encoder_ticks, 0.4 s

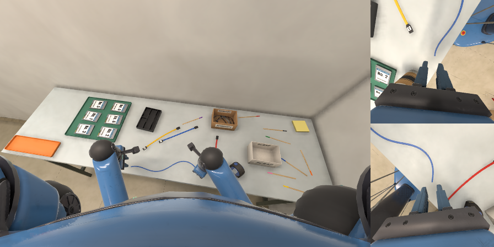R joints -37 -18 137 0 -112 165, 274 -68 891, 10 7 -99, 79 -61 3, 24. L joints 19 -20 139 0 -112 78, 299 291 893, 11 4 -99, -98 -13 -12, 24. Torso joints 686. Base. Camera 98 1 1596, 51 1 -86, 2 -100 0
1622,1839,3605,2045,778,3927,24,2266,1815,3626,2049,779,2940,24,686,0,0,2048

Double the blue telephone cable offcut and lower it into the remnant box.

1623,1851,3520,2046,811,3926,24,2256,1822,3543,2047,812,2943,24,686,0,0,2048
